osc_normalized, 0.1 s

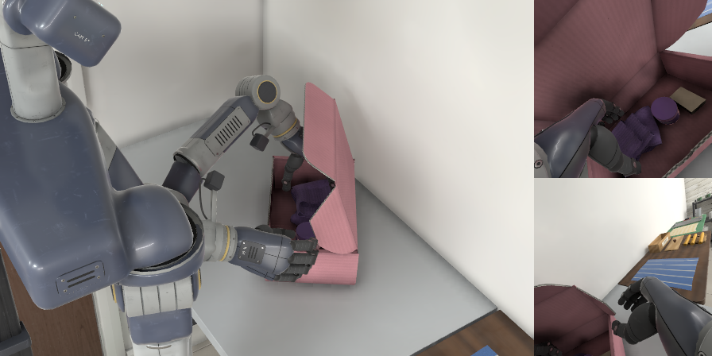R 415 -51 168, 83 27 -49, 35 -94 7, 28, tips 15 25 124, 21 69 125, 4 68 125, -12 69 121, -27 71 109. L 576 144 66, 1 0 -100, -70 71 0, 85, tips 15 3 125, 21 -98 126, 4 -97 125, -12 -97 122, -27 -91 109. Base. Camera -195 -910 1183, 41 65 -64, 85 -53 1

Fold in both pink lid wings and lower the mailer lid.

[0.000, 0.000, 0.000, 0.000, 0.000, 0.000, 0.40, 0.000, 0.000, 0.000, 0.000, 0.000, 0.000, 0.000, 0.000, 0.000, 0.000, 0.000, 0.000, 0.000, 0.000, 0.000, -0.019, 0.006, 0.045, 0.000, 0.000, 0.000, -0.36, 0.001, -0.026, -0.001, -0.001, 0.021, 0.002, 0.000, 0.031, 0.000, 0.000, 0.033, 0.000, -0.001, 0.019, 0.006, 0.000, 0.000, 0.000]
